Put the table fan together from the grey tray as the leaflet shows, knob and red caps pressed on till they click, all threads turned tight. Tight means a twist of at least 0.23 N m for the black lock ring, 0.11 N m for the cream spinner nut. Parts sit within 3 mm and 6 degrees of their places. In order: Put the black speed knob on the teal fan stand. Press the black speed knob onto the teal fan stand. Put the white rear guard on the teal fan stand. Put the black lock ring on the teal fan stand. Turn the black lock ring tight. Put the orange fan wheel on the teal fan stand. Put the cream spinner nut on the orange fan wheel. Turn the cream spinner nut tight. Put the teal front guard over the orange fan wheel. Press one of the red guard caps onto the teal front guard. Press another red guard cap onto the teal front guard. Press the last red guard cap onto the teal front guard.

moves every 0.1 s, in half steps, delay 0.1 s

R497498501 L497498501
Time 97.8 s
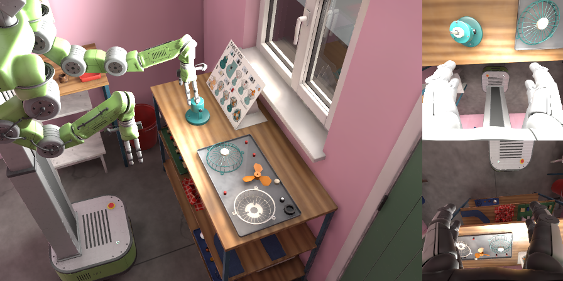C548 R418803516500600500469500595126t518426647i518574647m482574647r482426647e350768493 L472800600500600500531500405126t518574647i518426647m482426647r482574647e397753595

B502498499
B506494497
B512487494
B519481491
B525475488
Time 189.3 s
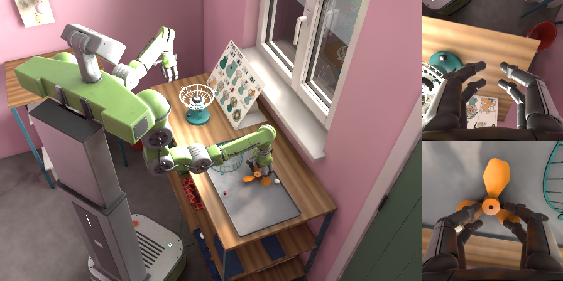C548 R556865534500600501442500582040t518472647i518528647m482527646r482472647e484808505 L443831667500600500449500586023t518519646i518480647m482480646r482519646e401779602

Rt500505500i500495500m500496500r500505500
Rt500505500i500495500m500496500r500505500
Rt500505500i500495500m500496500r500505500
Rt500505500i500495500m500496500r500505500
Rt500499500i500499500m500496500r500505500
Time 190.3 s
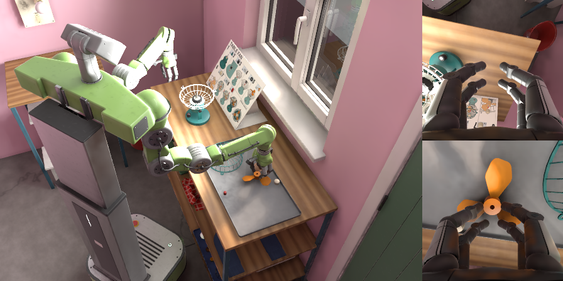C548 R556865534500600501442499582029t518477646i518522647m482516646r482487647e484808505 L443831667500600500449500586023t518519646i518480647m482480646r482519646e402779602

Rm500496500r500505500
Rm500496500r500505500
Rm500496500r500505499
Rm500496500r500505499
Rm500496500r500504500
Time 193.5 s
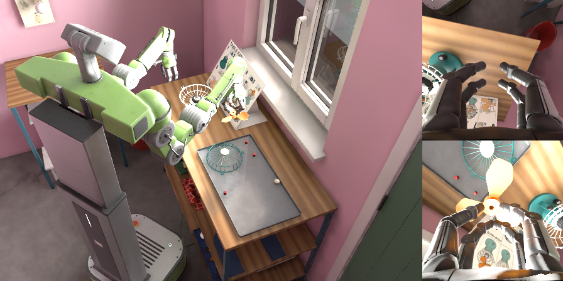C548 R523819598500600499407500537023t518479645i518518646m482506645r482497646e481778538 L443831667500600500449500586023t518519646i518480647m482480646r482519646e401779602

R436470597503474499500e488462567
R432480596503474499500e483470568
R426492595503476499500
R421498591503476499500
R411506577503474499500
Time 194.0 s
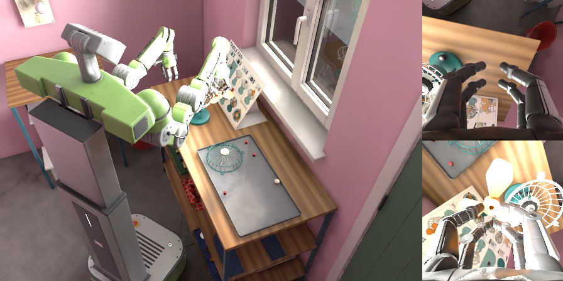C548 R504815625500600498401500513023t518479645i518518646m482506645r482497646e475769556 L443831667500600500449500586023t518519646i518480647m482480646r482519646e401779602

R402510562503476499500
R407512543504480501500
R422512529504482501500
R447510517502488501500
R467506509502492501500
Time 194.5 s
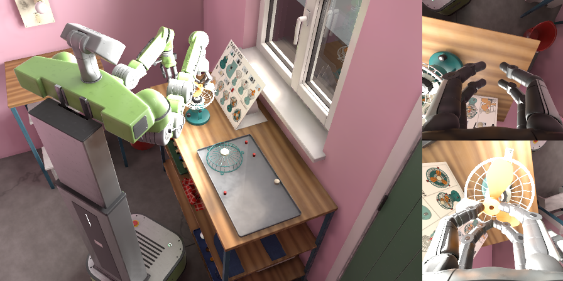C548 R482818638500600499400500495023t518479645i518518646m482506645r482497646e464769564 L442831667500600500449500586023t518519646i518480647m482480646r482519646e401779602

R486502503
R494502498
hold
hold
hold
hold
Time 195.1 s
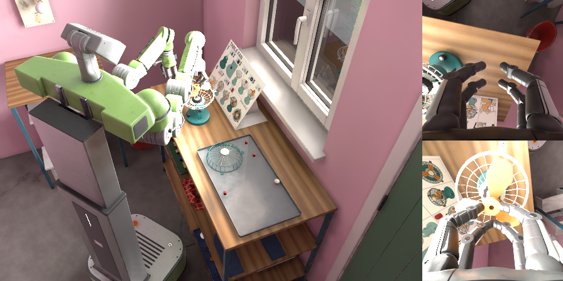C548 R480818639500600500400500493023t518479645i518518646m482506645r482497646e463769564 L443831667500600500449500586023t518519646i518480647m482480646r482519646e401779602

hold
R503498492
hold
hold
hold
R497504493500486500500
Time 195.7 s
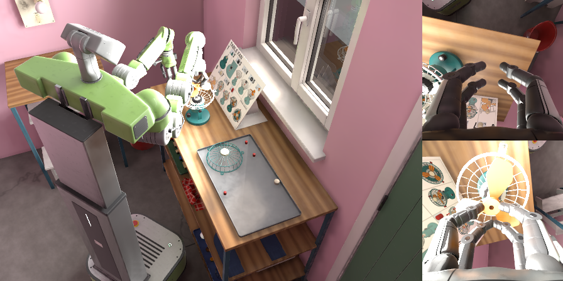C548 R480818638500600500400500493023t518479645i518518646m482506645r482497646e464770564 L443831667500600500449500586023t518519646i518480647m482480646r482519646e401779602

R496508492500474500500
R496514492500476500500
R497516493500484500500
R497520493
R498522496
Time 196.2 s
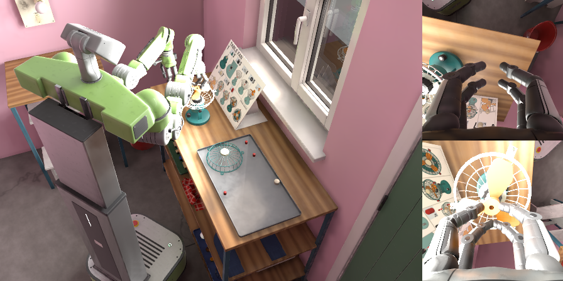C548 R479822638500600500403500476023t518479645i518518646m482506645r482497646e463772563 L443831667500600500449500586023t518519646i518480647m482480646r482519646e401779602

R501528496
R501530496
R502526494
R502520494
hold
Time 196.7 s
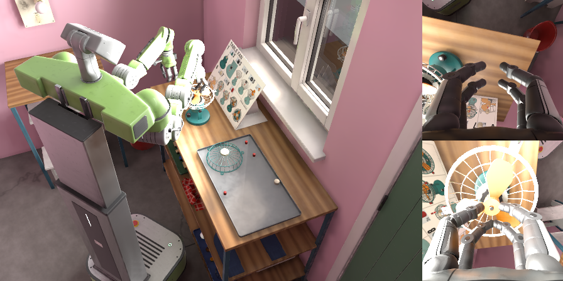C548 R479830638500600500403500476023t518479645i518518646m482506645r482497646e463776562 L443831667500600500448500586023t518519646i518480647m482480646r482519646e401779602

R502502494
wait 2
Rt500516494i500476490m500477487r500523486
Rt500499500i500499500m500499500r500501500
R502498494i500501500m500501500r500499500
Rt500499500i500501500m500501500r500499500
